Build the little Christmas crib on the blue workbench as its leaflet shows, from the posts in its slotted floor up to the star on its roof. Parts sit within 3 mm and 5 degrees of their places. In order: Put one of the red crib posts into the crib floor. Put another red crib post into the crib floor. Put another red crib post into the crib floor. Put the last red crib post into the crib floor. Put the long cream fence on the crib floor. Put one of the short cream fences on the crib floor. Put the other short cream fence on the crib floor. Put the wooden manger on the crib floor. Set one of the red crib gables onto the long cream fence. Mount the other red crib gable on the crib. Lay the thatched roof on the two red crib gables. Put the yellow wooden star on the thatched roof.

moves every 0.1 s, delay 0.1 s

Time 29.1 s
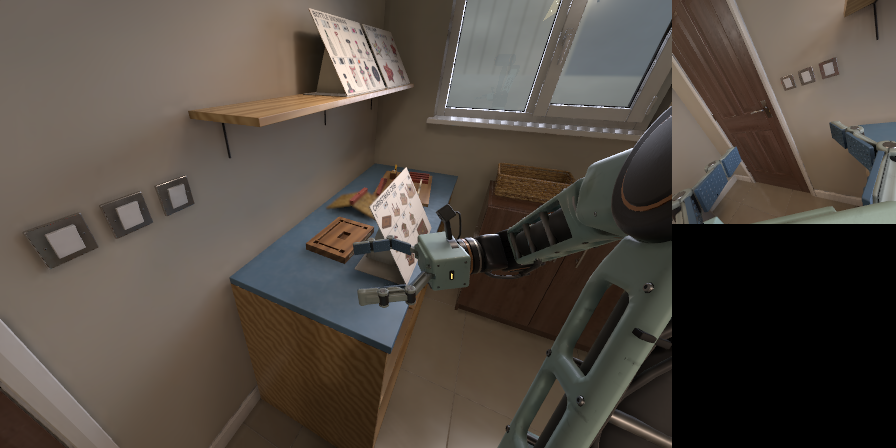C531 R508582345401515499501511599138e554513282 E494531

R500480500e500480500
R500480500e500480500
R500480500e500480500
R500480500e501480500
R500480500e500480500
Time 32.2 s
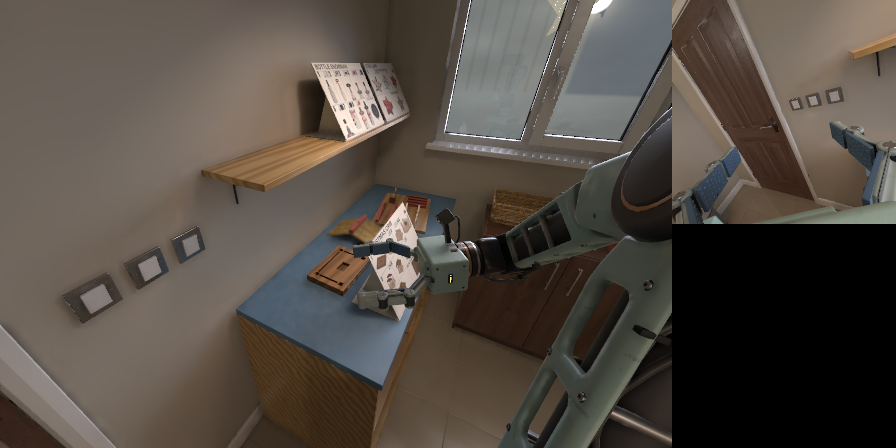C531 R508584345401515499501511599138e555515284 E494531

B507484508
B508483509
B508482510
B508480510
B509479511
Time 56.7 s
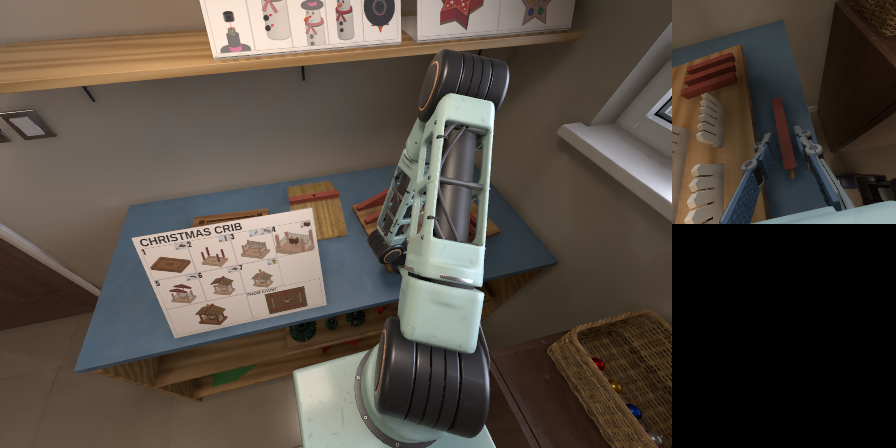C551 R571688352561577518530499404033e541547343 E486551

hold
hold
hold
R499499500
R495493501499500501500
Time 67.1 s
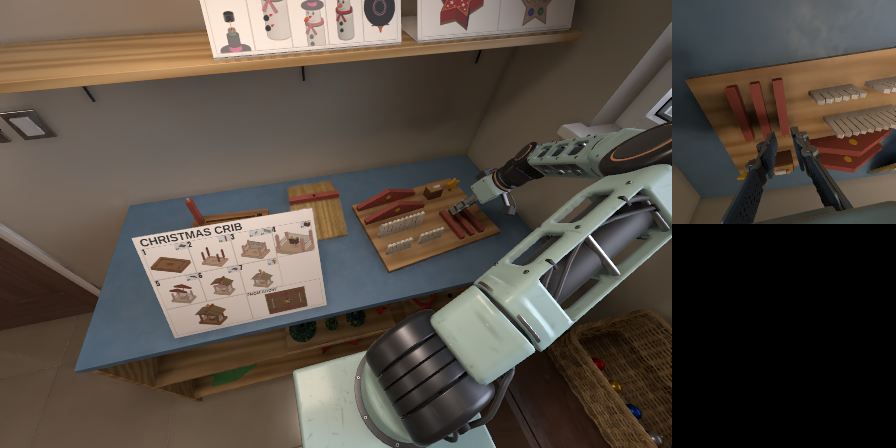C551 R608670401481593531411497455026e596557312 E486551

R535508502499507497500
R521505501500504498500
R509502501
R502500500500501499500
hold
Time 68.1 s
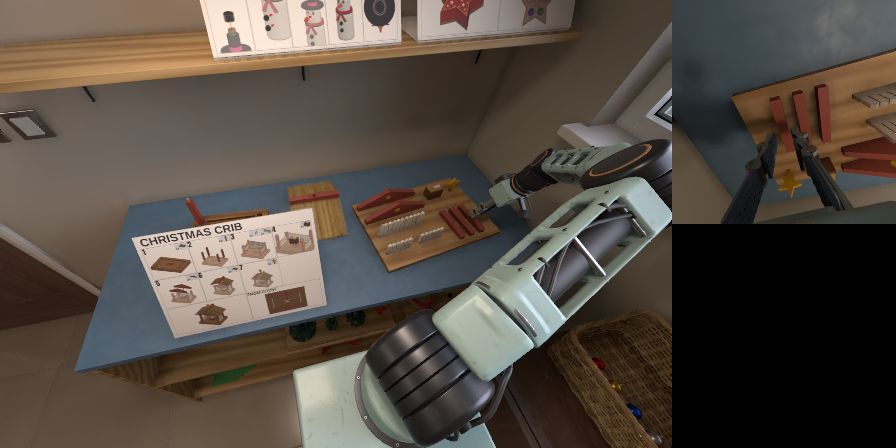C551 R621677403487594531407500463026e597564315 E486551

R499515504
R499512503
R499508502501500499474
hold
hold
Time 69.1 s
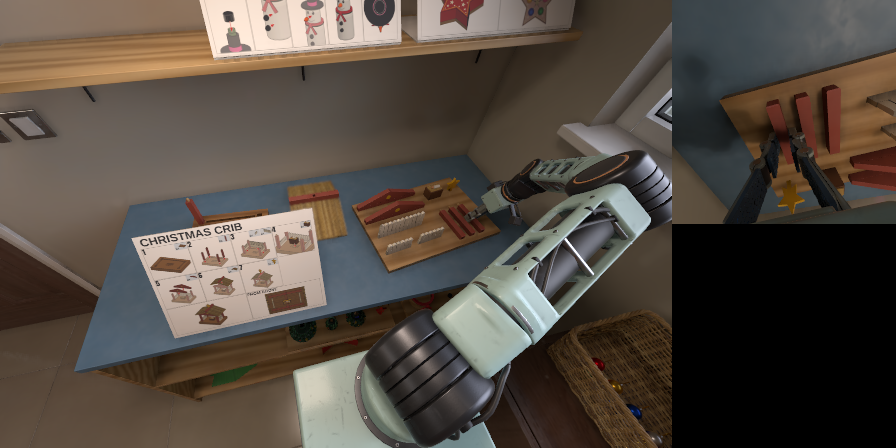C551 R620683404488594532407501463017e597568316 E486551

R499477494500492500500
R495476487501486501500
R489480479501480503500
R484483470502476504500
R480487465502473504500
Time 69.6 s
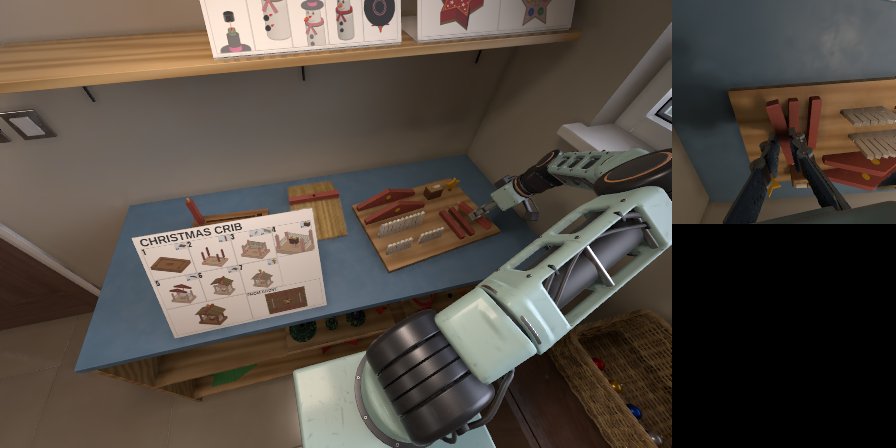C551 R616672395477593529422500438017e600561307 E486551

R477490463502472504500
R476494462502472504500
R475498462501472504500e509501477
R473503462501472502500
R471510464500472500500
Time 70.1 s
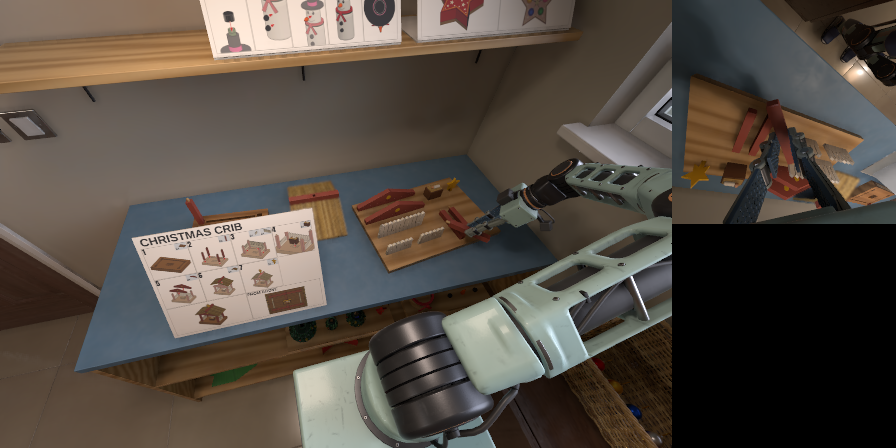C551 R603669375461591516463500407017e605559294 E486551

R469516466500472499500
R468521469500472498500
R468524472499473496500
R467524477499475495500
R470522482500479496500
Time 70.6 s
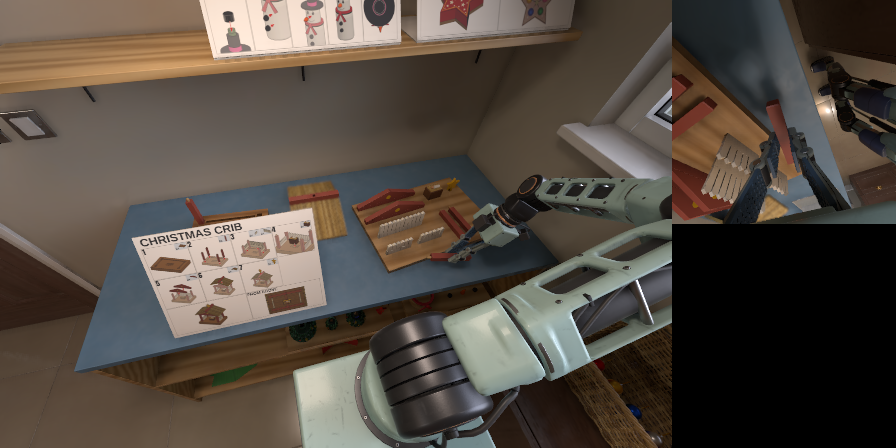C551 R586680359463593495513500401017e604558296 E486551

R476517487501484497500
R485513492501490498500
R493511497500496498500
R498509499
R500505500
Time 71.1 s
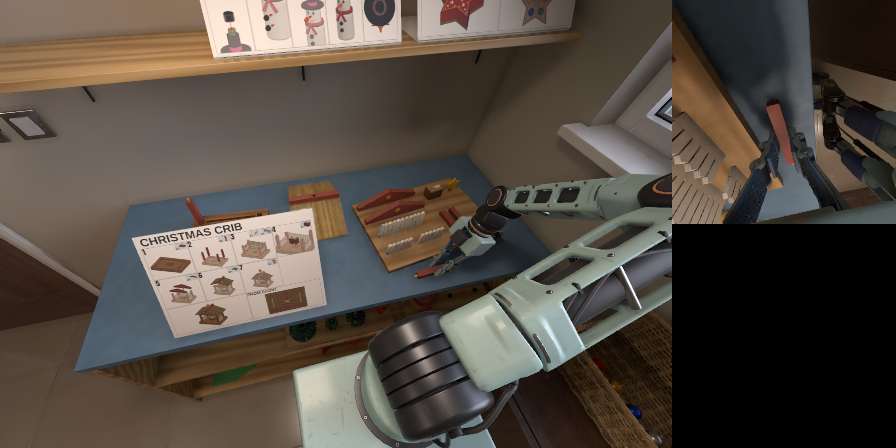C551 R578688355468594490530500404017e603559300 E486551

hold
hold
R500500500500500500517
hold
hold
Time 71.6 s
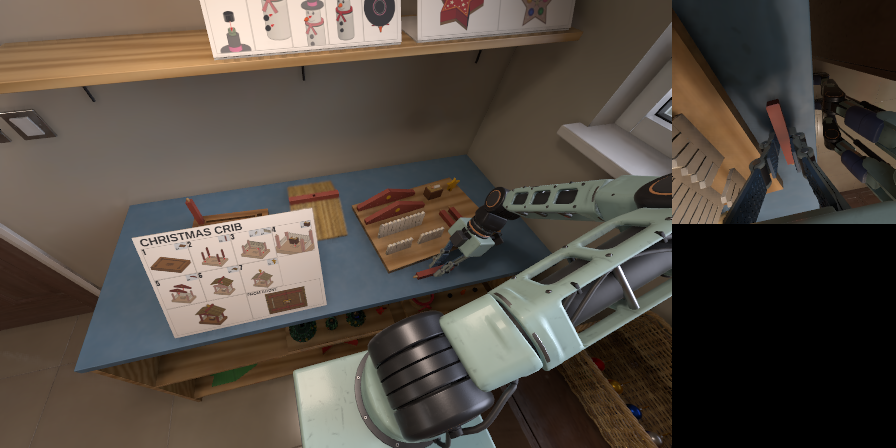C551 R578688355467594490530500404026e603559300 E486551

hold
hold
hold
R502492501
R506479502500500499500
R502476500502500492500
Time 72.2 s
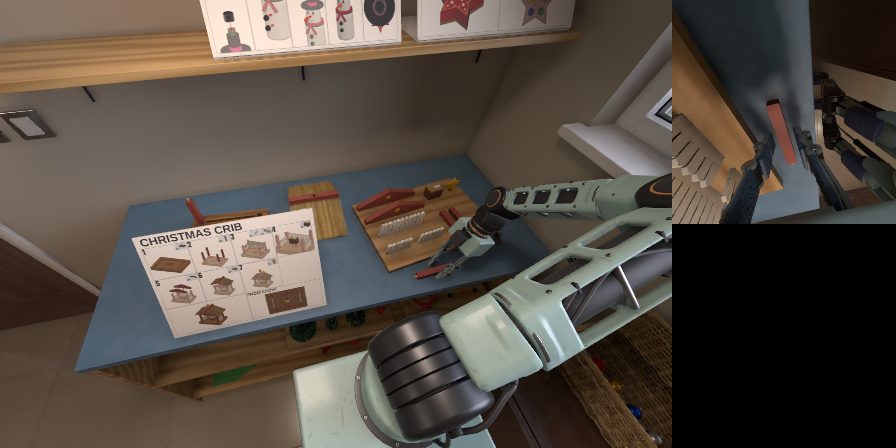C551 R579686355468594490530500404034e602557299 E486551

R492486497505500482500e471453508
R484494496507500477500
R483496496507500476500
R485497496506500478500e436461536
R485497497506500480500e440474533
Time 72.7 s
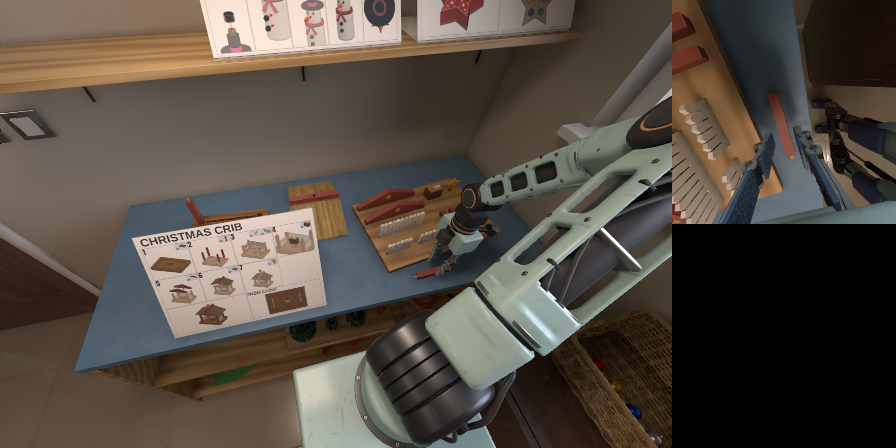C551 R574680354502600500530500404034e577532311 E486551

R487497496505500482500e441482531
R487496496505500482500e447490528
R485497496506501479500e458501527
R483497495508501475500e463514533
R482496497509500473500e462524539
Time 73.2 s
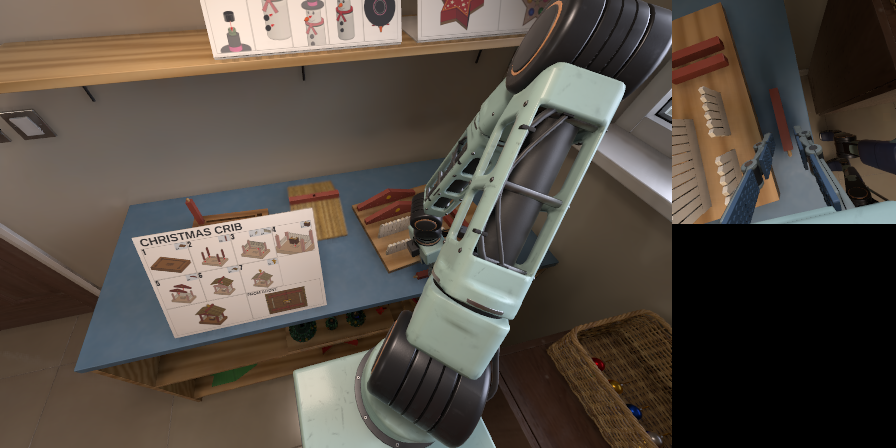C551 R566678351537592511530499404034e551529327 E486551

R483496498508500475500
R489501498506501481500
R496507498504501487500
R501508499502500493500
R501504500500500497500
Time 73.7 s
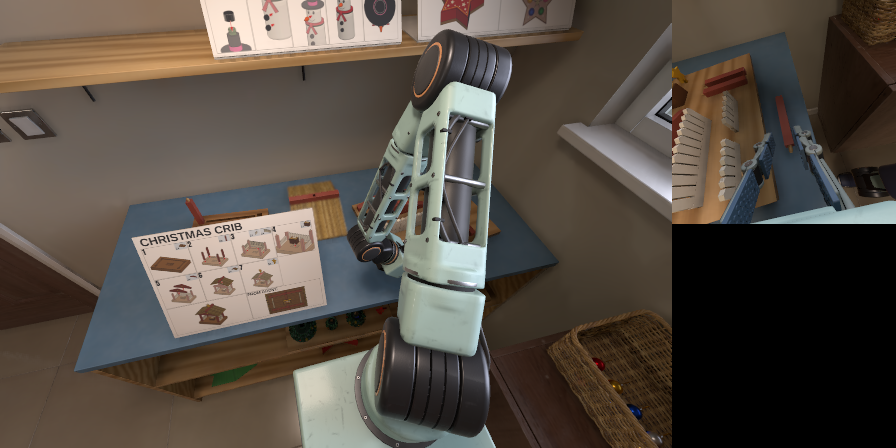C551 R560679350566572521530500405034e536544342 E486551

hold
hold
R505508501
R510515502
R511518502
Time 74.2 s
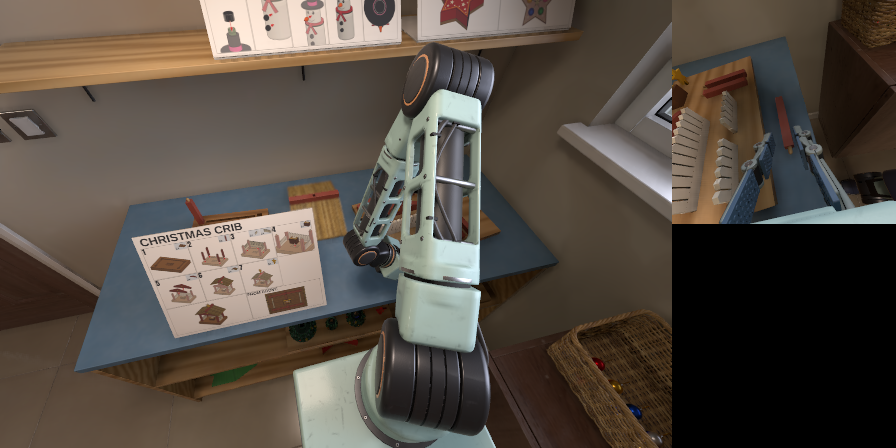C551 R562681350568571521530500404034e536547345 E486551

R510515502
R507512501
R505509501500500500466
R503505501
hold
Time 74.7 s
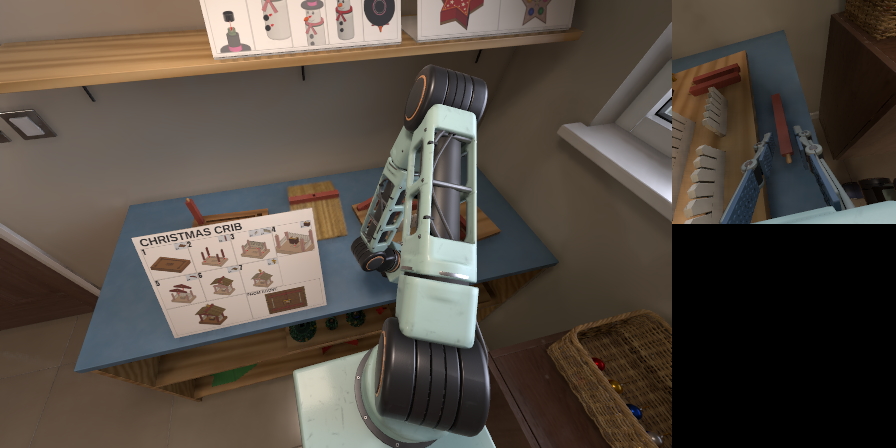C551 R566688351568571520530499404028e538553347 E486551

hold
hold
hold
R499498500
R495492500499500501500
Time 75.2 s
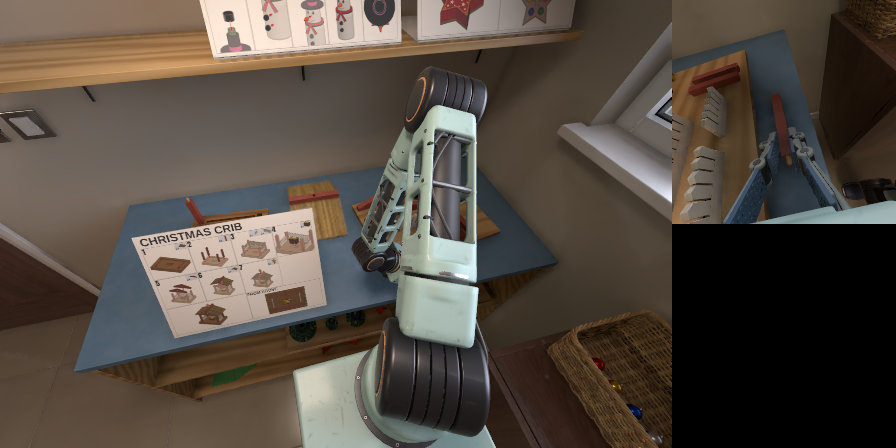C551 R566688351568571520530499404017e538553347 E486551

R490484501497501503500
R483477504496502504500e500469483
R476473507494503506500
R467468512492504508500
R460464517490504510500
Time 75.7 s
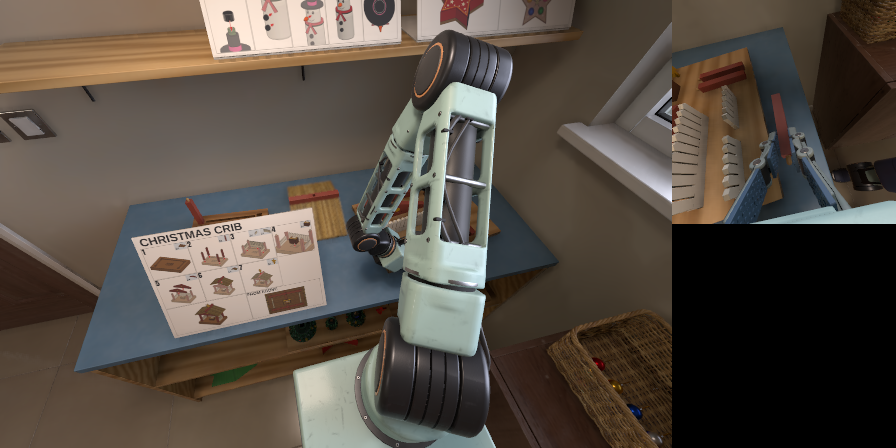C551 R555675354561578511526493404017e537536337 E486551

R455463520489504512500e505471475
R452465522489504513500e510482482
R451468524489504515500e511492490
R449472525489504516500e512501498
R446479526489504519500e516512507
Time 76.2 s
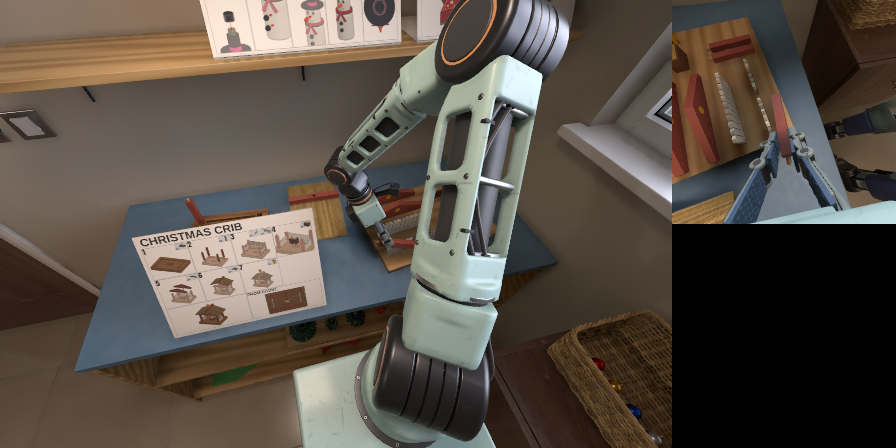C551 R529657366540591491523480405017e541528329 E486551

R444487526489504522500
R443493526489503524500
R441496524490503524500
R438499520492504523500
R437500516494504520500
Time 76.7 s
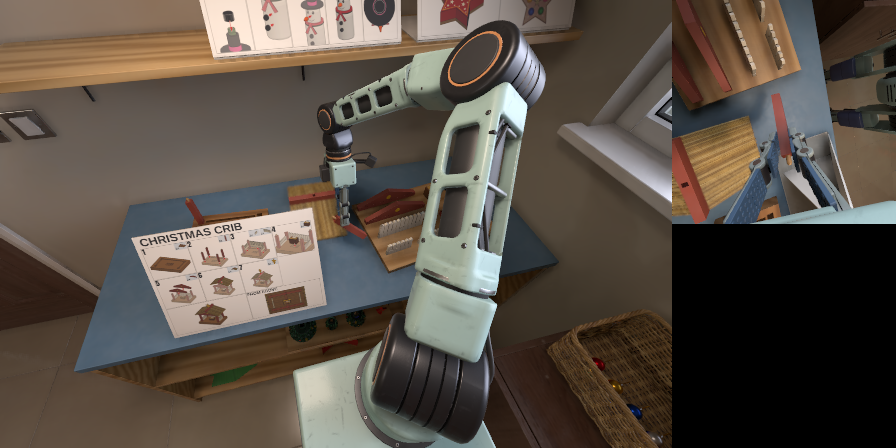C551 R497652379499596471527472408017e546542339 E486551

R437501510496504518500e497529518
R436501504498505516500e496523514
R436501499500505515500
R435501496502505514500
R436501493503504513500
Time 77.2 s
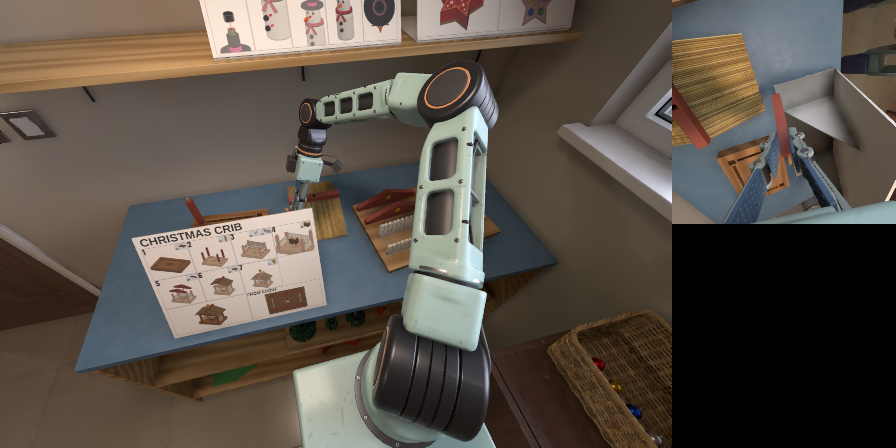C551 R463652381470591470527477406017e542553346 E486551

R436501492503504513500
R436501492503505513500
R436502491503505513500e487513507
R436502490504504512500e484514507
R437503490504504512500
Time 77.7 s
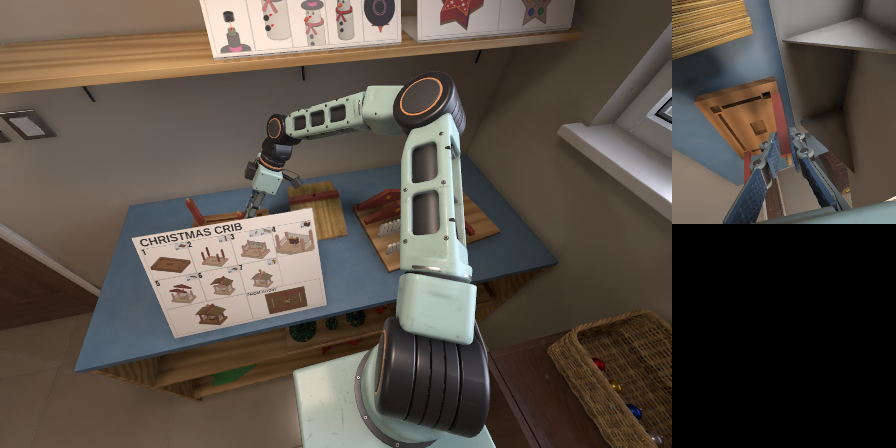C551 R428652376449583478524489404017e533559350 E486551

R436505490503504512500
R437507490503504511500
R443509491503504509500
R452511492503504507500
R464510494502503506500
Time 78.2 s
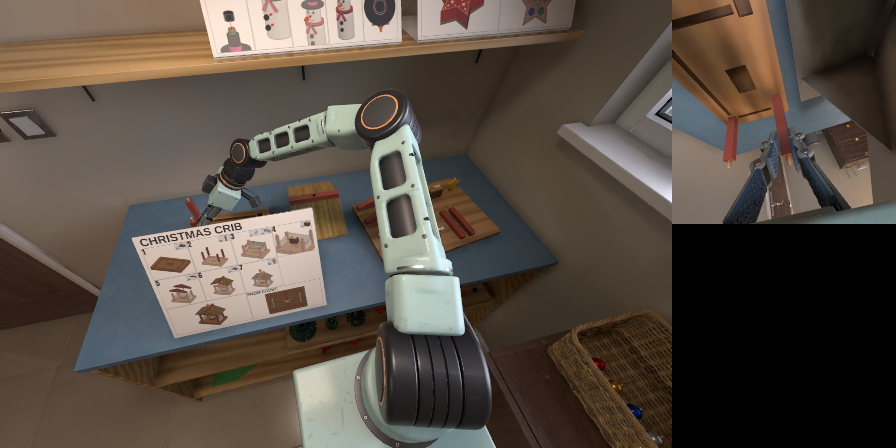C551 R397656372434573486519498402017e518566353 E486551

R475509496
R487506498
R495504499
R499501499500500501500
hold
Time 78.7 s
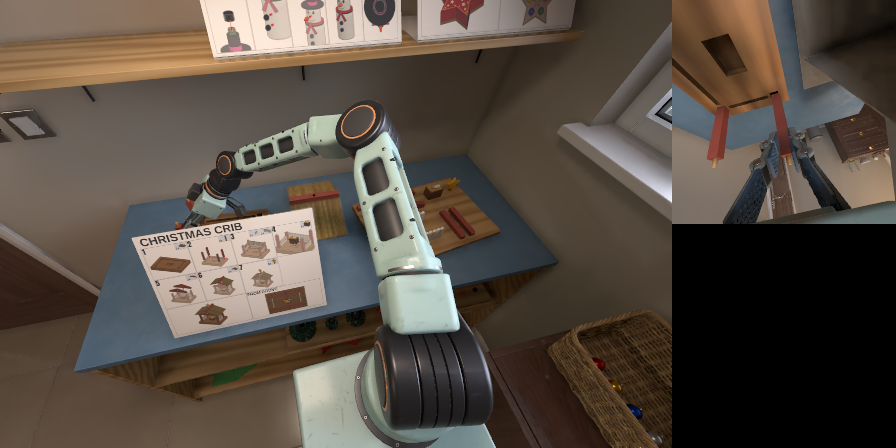C551 R390658370431571487518499402017e513570353 E486551

hold
R500501500
R499502501501501500500
R498504502
R498504501
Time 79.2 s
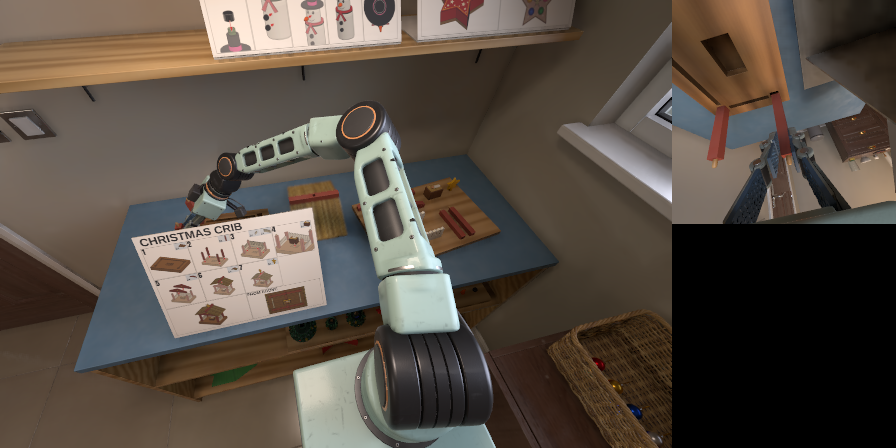C551 R390659371431571488517500401017e513570353 E486551

R500504501
R501504500
R500504500
R500505500
R500505500
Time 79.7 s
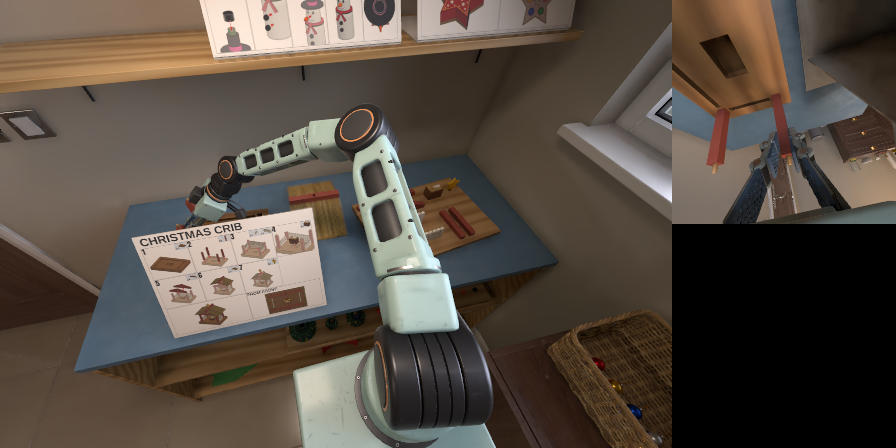C551 R390661371431571488517500401017e512572353 E486551

R500505500
R500505500
R500505500
R500504501
R500503501
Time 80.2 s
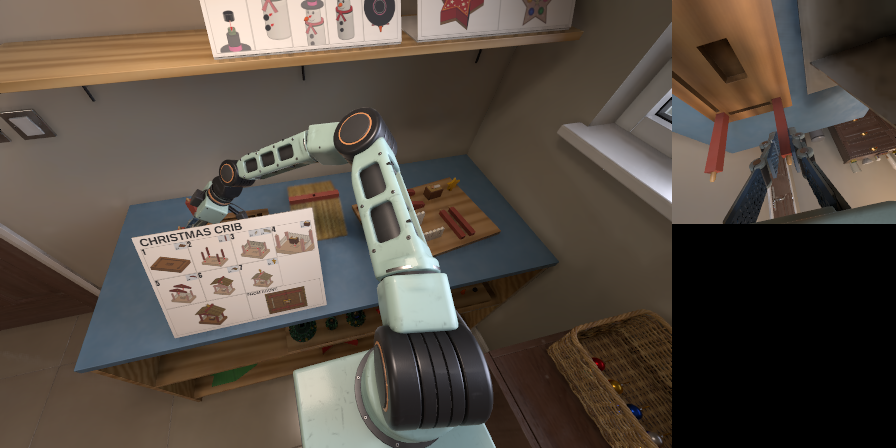C551 R390664371431571488517500401017e512574354 E486551

R500502500
hold
hold
R500502500500500500514
hold
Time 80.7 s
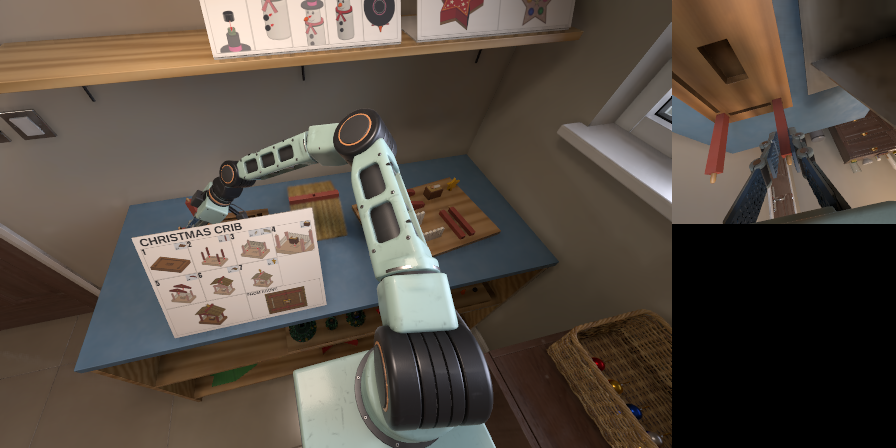C551 R389664371431571488517500401017e512574354 E486551

hold
hold
hold
hold
R505495501
R515486503
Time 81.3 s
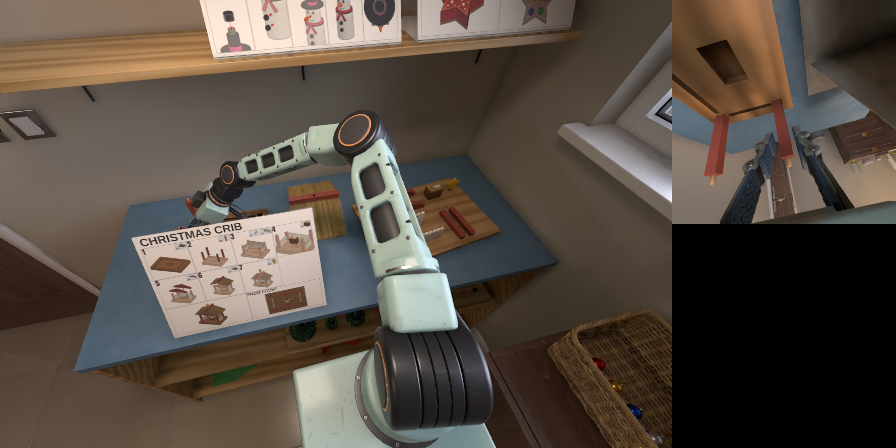C551 R390664371431571488517500401031e513573354 E486551

R522484505499501499500
R523490506499502498500
R525498507498502496500
R532501510497504494500
R543502514496506493500
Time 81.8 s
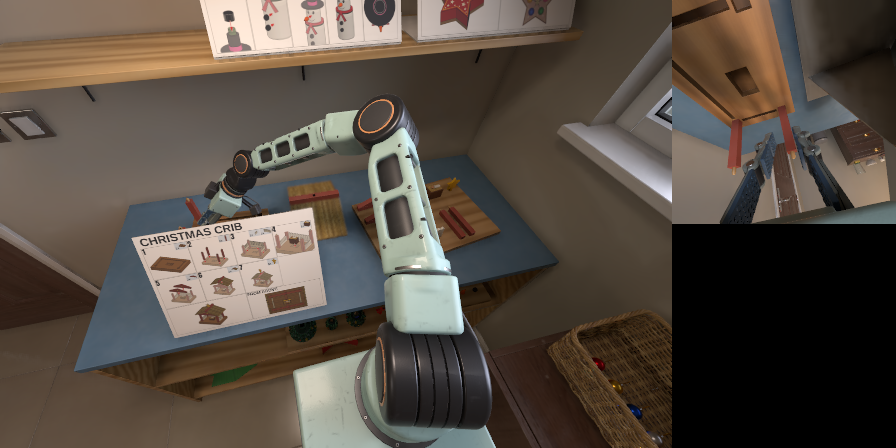C551 R404660375434574490512497401031e522566353 E486551

R554503517496507491500
R560503519495508489500
R563503519495509488500
R563503519495509488500
R563503519495509488500e519485491
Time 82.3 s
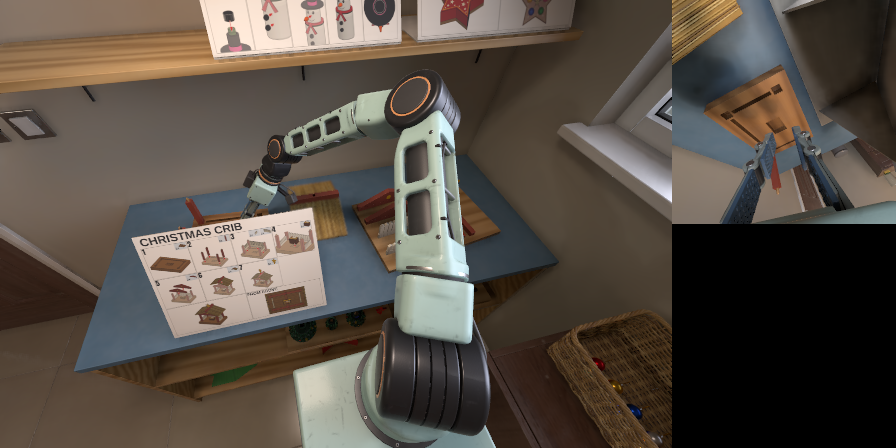C551 R436661385448585492495488401031e534555348 E486551

R564503519496510488500
R564502518496510488500
R564501516496510487500
R565501516497511486500
R565501515497512486500
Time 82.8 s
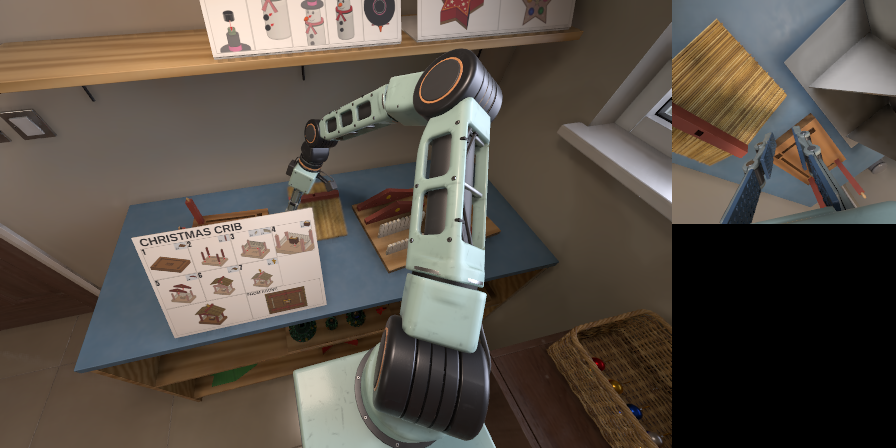C551 R471662394467594495473485405031e542546343 E486551

R564501515497512487500
R565500516498512486500
R564500515498512486500
R564500515497512486500e502499499
R564501515497512486500e503503502
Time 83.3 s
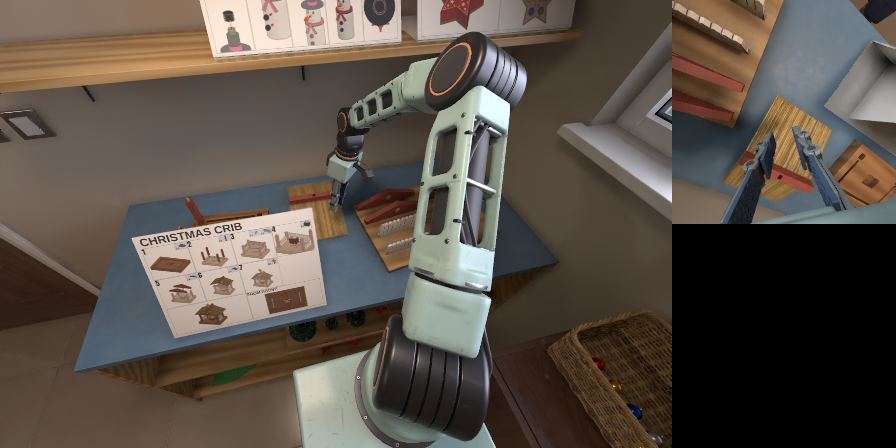C551 R507662402490599495449490415031e544542340 E486551

R565501515497512486500
R564501514498512486500
R564501514498513486500
R564501513497513486500
R565503513497513486500
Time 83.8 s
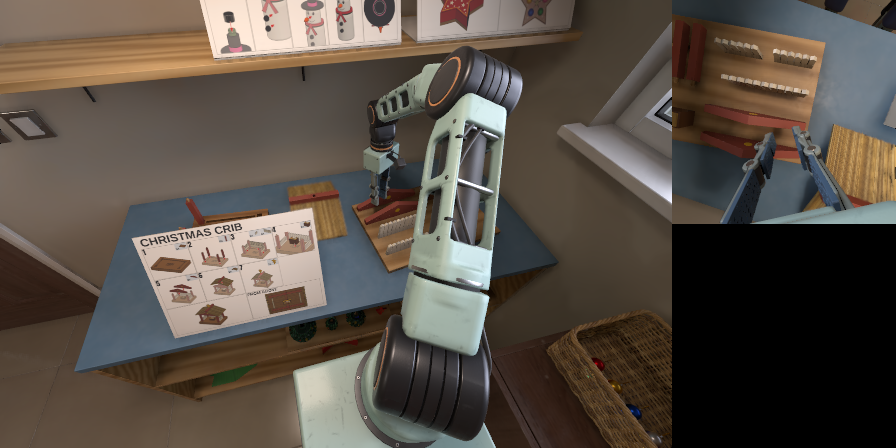C551 R542663410513599489429501430031e544548343 E486551

R566505513497513485500
R564508510497514485500
R564511507496515484500
R562515502495515484500
R556518496495516485500
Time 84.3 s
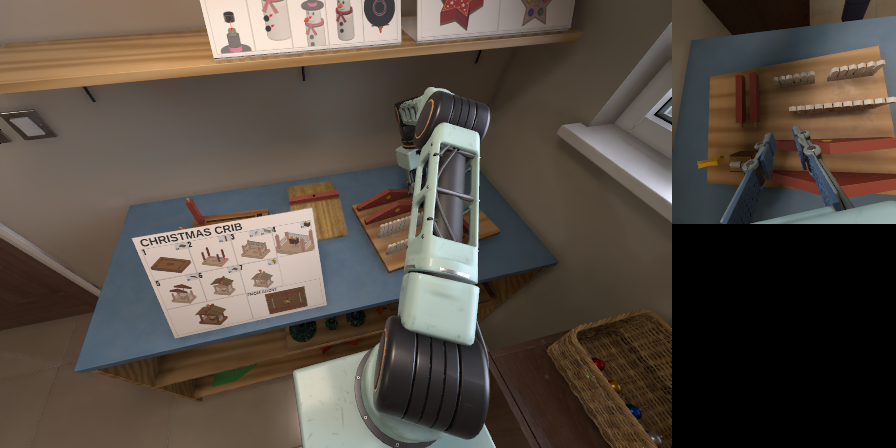C551 R577667414534591475415518451031e545569351 E486551

R547516492495514487500
R535513492496511490500
R520509494497507493500
R509504497
hold
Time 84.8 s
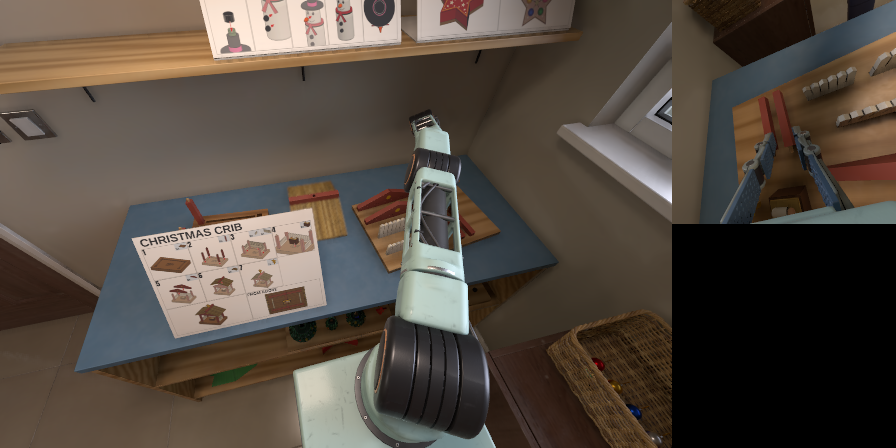C552 R593673411541583462411529465031e546593354 E486551

R500500500
hold
hold
R502508498
R504516496
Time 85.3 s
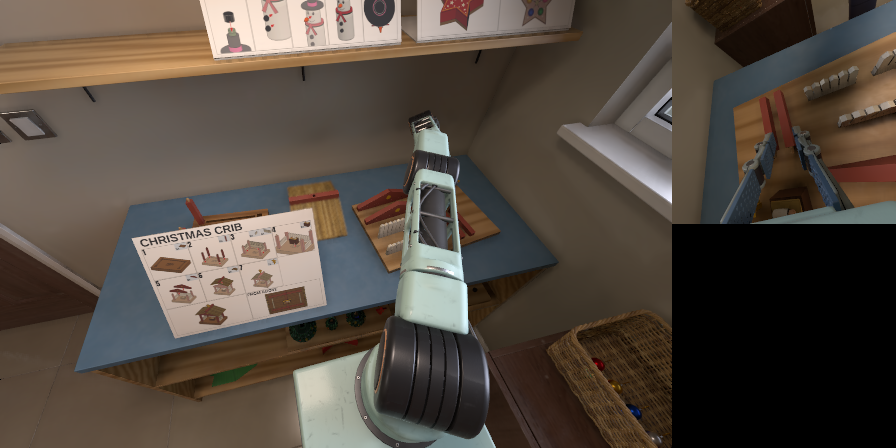C551 R593674411542583462411529465031e546593354 E486551

R505519495500499499500
R505516496
R504512497
R503509498500500500469
R502505499
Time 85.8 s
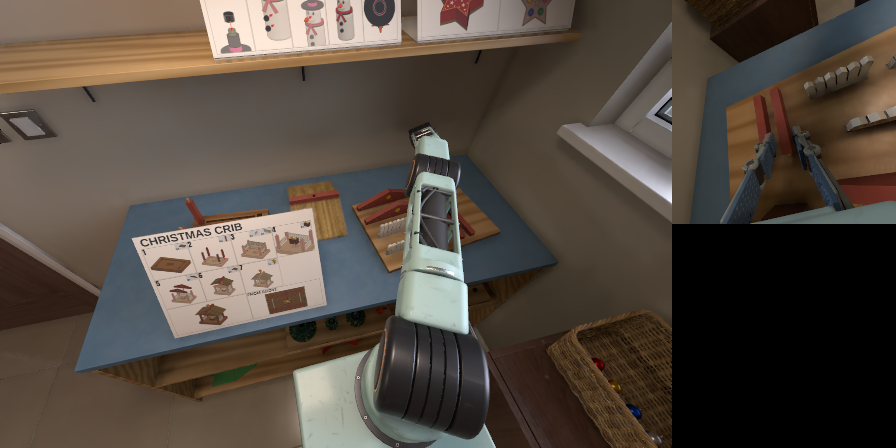C551 R596682408543582463412530464031e547595354 E486551

hold
R500500500
hold
hold
R499499500
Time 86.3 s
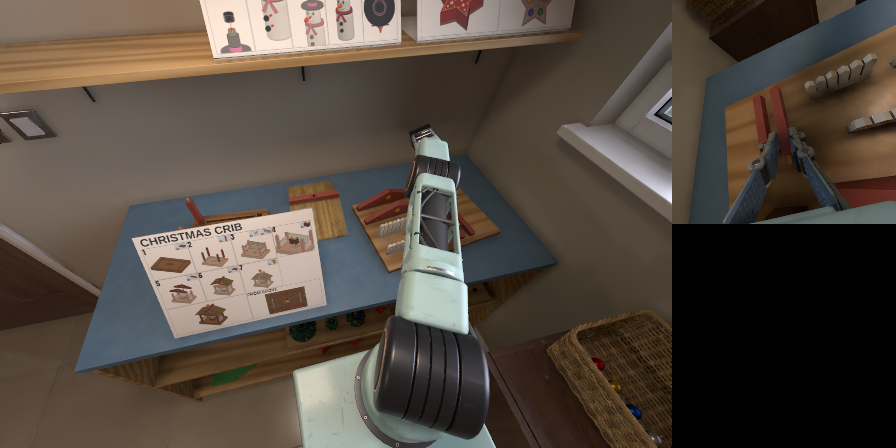C551 R596682408543582463412530464018e547595354 E486551

R496491500500498502500
R491481499501496504500
R483470496502493506500e505436494
R474464494502489509500e507428486
R462461491503487513500e505427480
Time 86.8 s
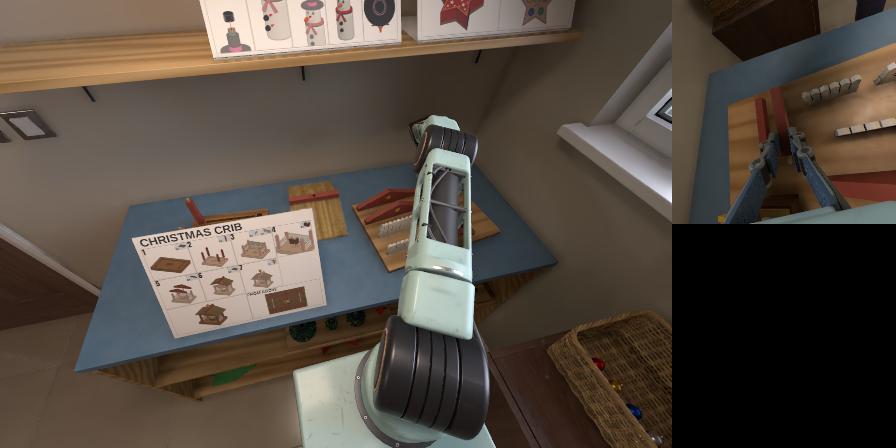C551 R589671407540586469414524455018e549570351 E486551

R453463488503487516500
R445469485504487519500
R442476483504488520500
R439482483504489520500
R436485484504489520500
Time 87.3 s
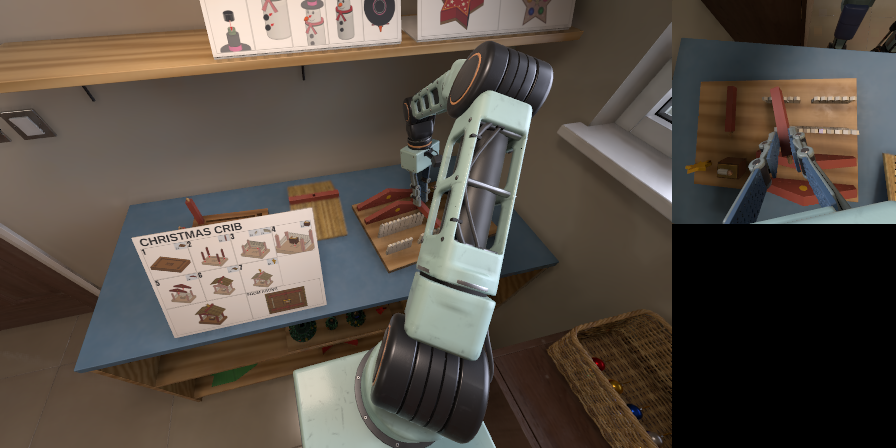C551 R559655399515598485423502436018e551539336 E486551

R436487486504489520500
R436487489503489520500e514487484
R436489493503489520500
R435492497503489521500
R434496501504489521500
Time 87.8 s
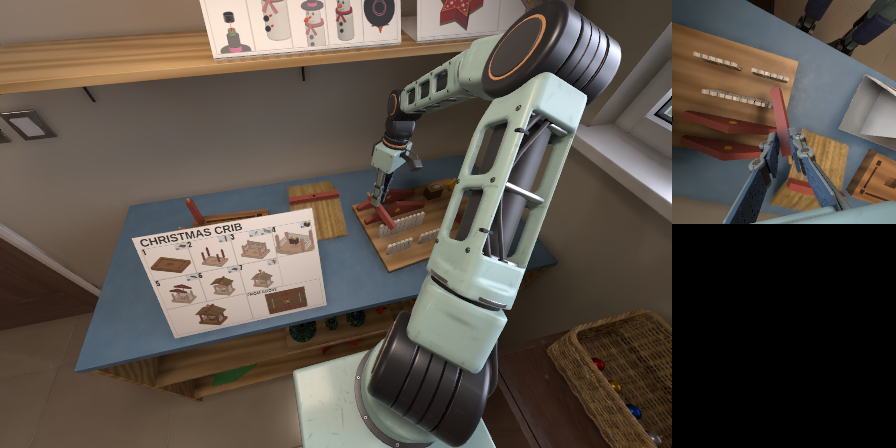C551 R524649394483598492442483421018e556532328 E486551

R434499505506488521500
R432502508507487521500
R434503510507488521500
R434505511508488522500
R435506512509487522500
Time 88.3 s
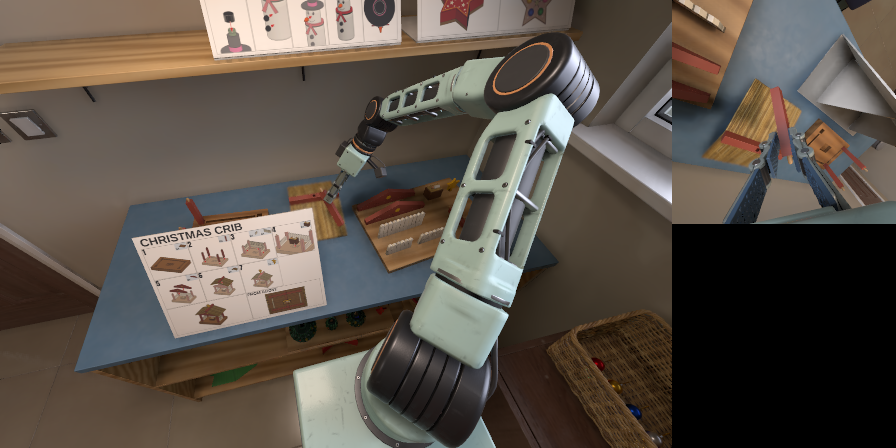C551 R489650397449586495470477407018e561544335 E486551

R435506513509487522500
R435507513509488521500
R435508514509488520500
R437509515509487520500
R443513515509488517500
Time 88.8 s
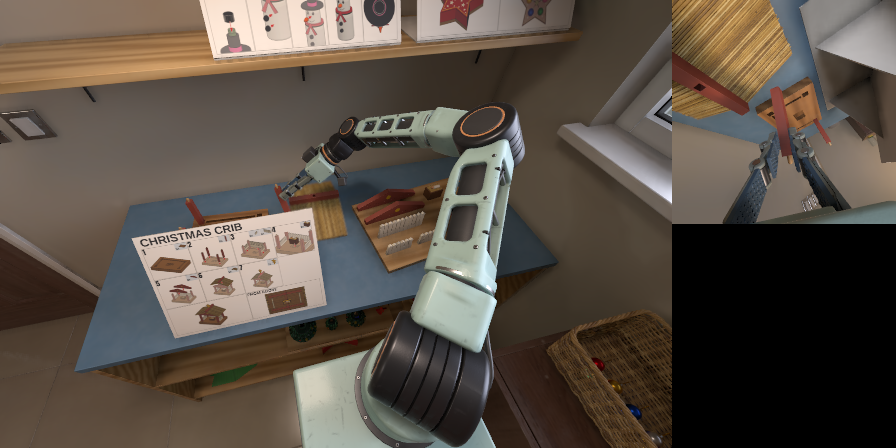C551 R454653404423563491502487401018e559573348 E486551

R449516514509489515500
R462515510507492511500
R474514507505495507500
R487508504503498503500
R496504502
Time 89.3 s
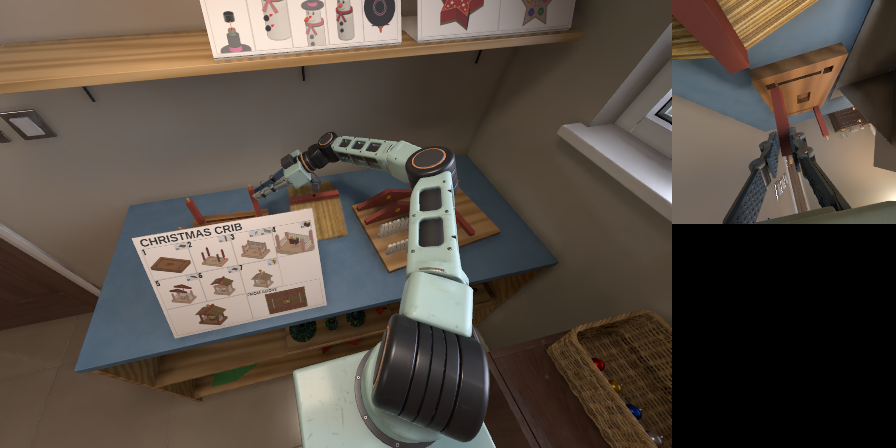C551 R435659408415551485517500401018e546593354 E486551

hold
R500501500
hold
hold
R501501500501504501500e512504497
R501501499501507501500
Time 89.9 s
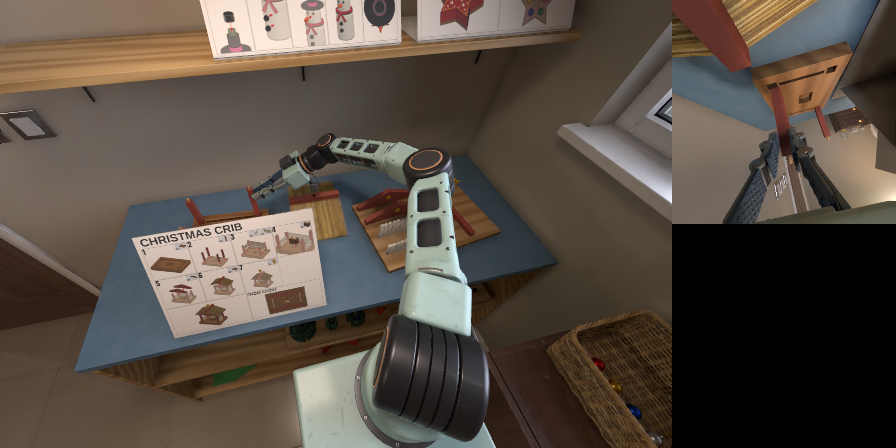C551 R435660409415551486516500401018e547594354 E486551

R502500498501509501500
R501500499501509501500
R501501499502509501500
R501501499501507501500
R501500499501504500500
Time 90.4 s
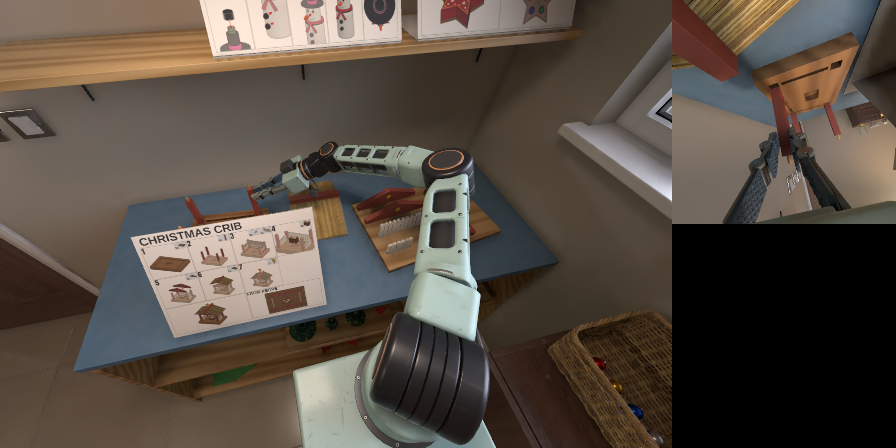C551 R436659408413550502500503400018e556591351 E486551

R501500500500502500500
hold
hold
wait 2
R499501500
R499501500501500499500
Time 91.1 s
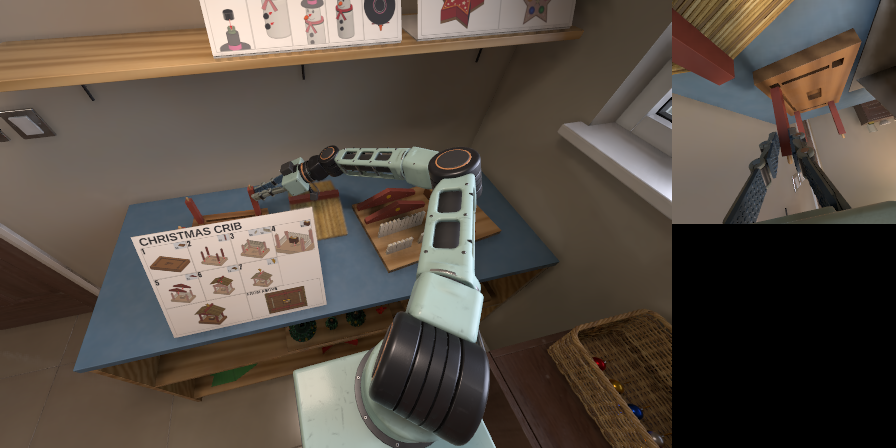C551 R436659408413549504497503400018e557591351 E486551

R500502499
R500503499
R500504500
R500505501
R500505500
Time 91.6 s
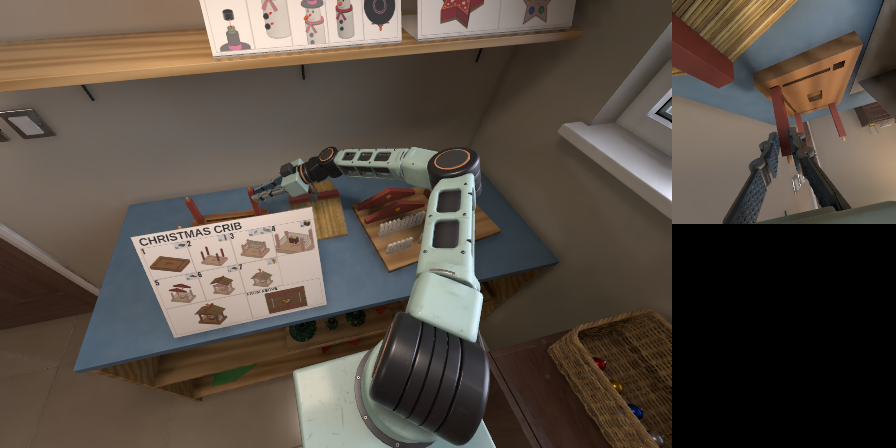C551 R436661408414550505497504400018e557591351 E486551

R500505500
R500505500
R500505500
R500505500
R500504501
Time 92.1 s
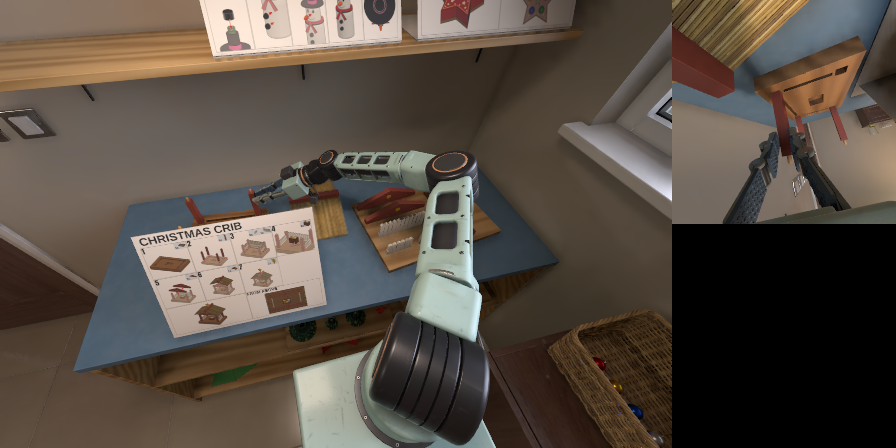C551 R436664408414550505497504400018e556593351 E486551

R500503501
hold
R501501500
hold
hold
